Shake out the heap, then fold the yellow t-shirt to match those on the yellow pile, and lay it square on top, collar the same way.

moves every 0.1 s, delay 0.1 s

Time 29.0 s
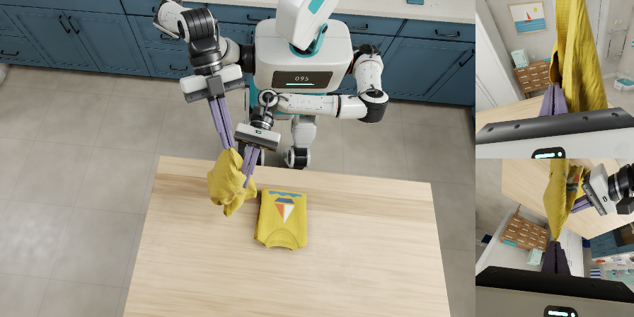C566 R497660325524572434593502536002e455656424 L506705315472522407404500529002e600687373

hold
hold
L505497499500502498500
L511493497500504495500
L517487496500506491500
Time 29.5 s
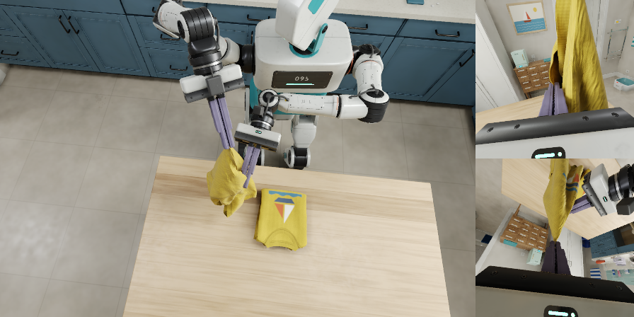C566 R497660325524572434593502536002e455656424 L507705315471522407405502530002e601687373

L521483495500507489500e530484503
L521478495500508488500
R500499501501500501500 L519476495500508488500
L518474496500508488500
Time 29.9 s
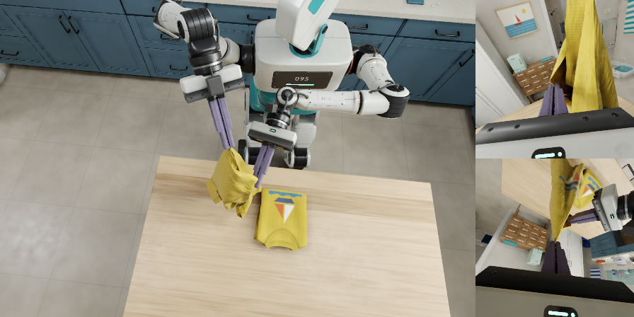C566 R497660325524572434593502536002e455656424 L514699313466526410409514538002e614681374

L516472497500508488500
R500500500 L513472498499508488500
L510474499498507488500e511486509
R500501500 L509475500497507488500e508486510
